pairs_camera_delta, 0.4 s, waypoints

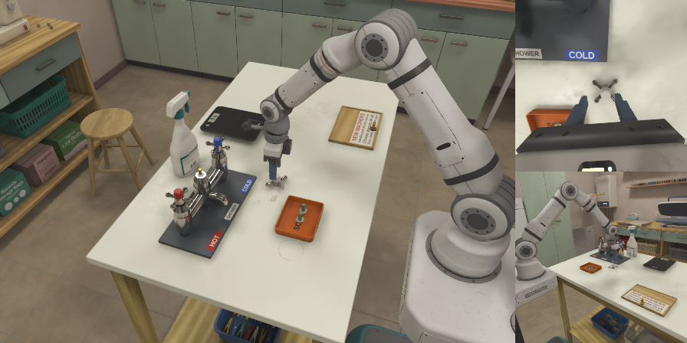R 53 -6 1263, 1 75 66, 25 -64 72, 50. Base. Camera 900, -1 -75 -66

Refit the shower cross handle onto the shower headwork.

position x=+6 y=-4 z=+8 rotation rx=+0.0 ry=+0.9 rz=+0.7 | base forward=+0 left=+0 turn_left=+0.0
